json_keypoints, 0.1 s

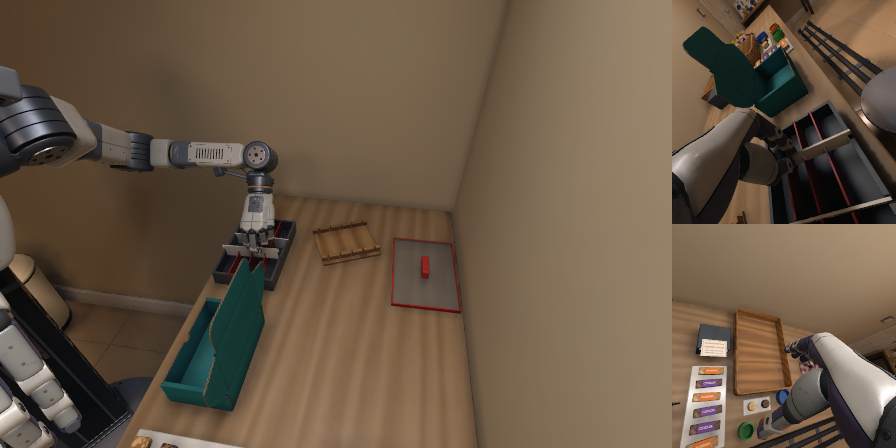R 513 90 457, 0 0 -100, 100 0 0, 96, tips 15 -12 123, 21 106 124, 4 106 125, -13 107 122, -28 104 102. L 193 506 69, 7 -5 -100, -61 79 -8, 0, tips 15 -39 124, 24 -51 125, 7 -54 125, -10 -42 56, -22 -42 51. Base. Camera 778 139 721, -50 57 -65, 75 66 0
{"right": {"points": [512.9, 90.4, 576.6, 454.9, 90.4, 456.6, 570.9, 90.4, 456.6], "thumb": [14.9, -12.0, 123.1], "index": [21.1, 105.6, 124.2], "middle": [3.9, 106.3, 125.3], "ring": [-12.5, 106.7, 121.6], "little": [-28.1, 104.3, 102.2]}, "left": {"points": [185.0, 511.9, 188.9, 186.8, 513.8, 68.5, 199.0, 498.1, 70.1], "thumb": [15.2, -39.1, 124.1], "index": [24.4, -51.3, 125.2], "middle": [6.7, -53.7, 124.6], "ring": [-10.0, -42.5, 56.0], "little": [-21.7, -41.6, 50.7]}, "base": [0.0, 0.0, 0.000]}

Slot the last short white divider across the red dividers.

{"right": {"points": [513.0, 90.5, 576.5, 455.0, 90.5, 456.5, 571.0, 90.5, 456.5]}, "left": {"points": [188.1, 513.9, 182.9, 186.6, 514.0, 62.5, 199.2, 497.9, 64.0], "thumb": [16.3, -51.7, 118.9], "index": [21.7, -45.2, 122.8], "middle": [6.1, -48.4, 122.2], "ring": [-10.1, -42.7, 55.9], "little": [-21.0, -40.8, 51.4]}, "base": [0.1, -0.1, 0.000]}
